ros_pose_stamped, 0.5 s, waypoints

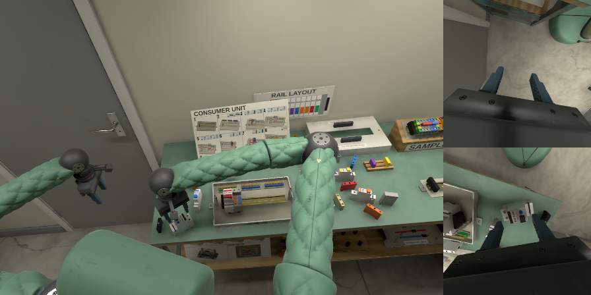R 449 152 111, 0 0 -100, -68 74 0, 61. L 485 477 133, 0 0 -100, -98 -22 0, 56. Camera 9 -181 992, 65 19 -73, 18 -98 -10
right_pose: {position: {x: 0.4491, y: 0.1520, z: 0.1110}, orientation: {x: 0.364, y: -0.932, z: 0.001, w: 0.001}}
right_gripper: {position: 0.0610}
left_pose: {position: {x: 0.4846, y: 0.4775, z: 0.1325}, orientation: {x: -0.781, y: 0.625, z: 0.000, w: 0.000}}
left_gripper: {position: 0.0563}

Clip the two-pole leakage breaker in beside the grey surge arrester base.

right_pose: {position: {x: 0.4487, y: 0.1540, z: 0.0643}, orientation: {x: 0.367, y: -0.930, z: 0.002, w: 0.000}}
left_pose: {position: {x: 0.4845, y: 0.4777, z: 0.1325}, orientation: {x: -0.781, y: 0.625, z: -0.001, w: 0.000}}
